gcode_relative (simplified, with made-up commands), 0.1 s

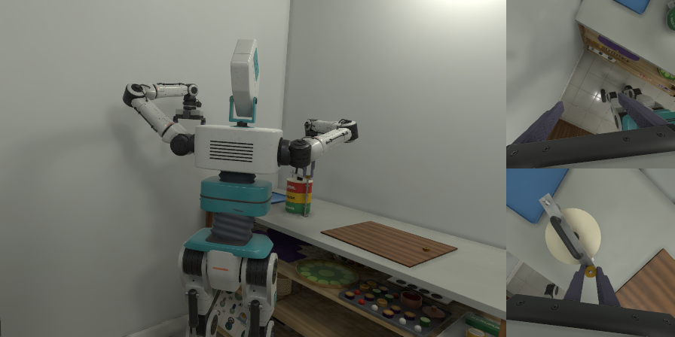R 536 -245 226, 0 0 -100, -9 -100 0, 25. L 331 341 363, 0 0 -100, 0 -100 0, 128. Base. Camera -1365 -388 527, 96 22 -15, 23 -97 6

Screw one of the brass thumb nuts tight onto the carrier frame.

T1 G91 G1 X0.2 Y-0.4 Z-0.2 A0.0 B0.0 C-12.8 S0.0
